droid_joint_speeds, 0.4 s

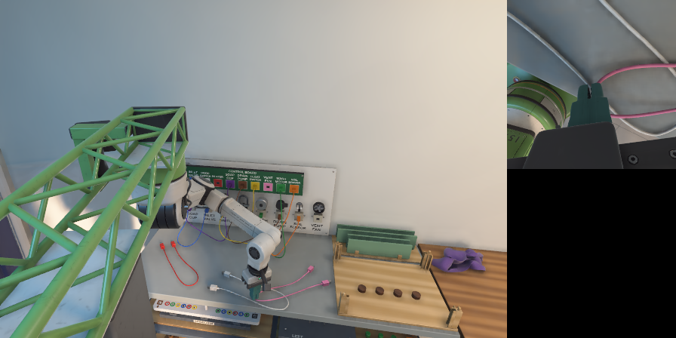R joints 2 71 119 118 -60 -81 -157, 460 -248 35, 5 9 -99, 46 -89 -6, 2. Torso joints 537. Base. Camera -387 -212 930, 91 -4 -42, -4 -100 0

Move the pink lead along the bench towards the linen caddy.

[-0.04, -0.08, 0.01, -0.01, 0.07, -0.05, 0.02, 1.00, 0.002, 0.000, 0.000, 0.000]
